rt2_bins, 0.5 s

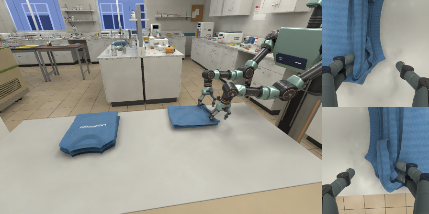R 608 -90 834, 0 25 -97, 100 0 0, 80, tips 0 -49 146, 12 48 147, -12 48 146. L 608 99 838, 0 -24 -97, -100 0 0, 80, tips 0 49 146, 12 -48 147, -12 -49 147. Base. Camera 1102 918 1412, -12 -87 -48, -99 14 -1

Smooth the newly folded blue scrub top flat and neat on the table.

0 117 127 128 130 128 128 93 128 128 128 128 128 128 128 128 128 117 128 128 126 128 128 92 128 128 128 128 128 128 128 128 128 128 128 128
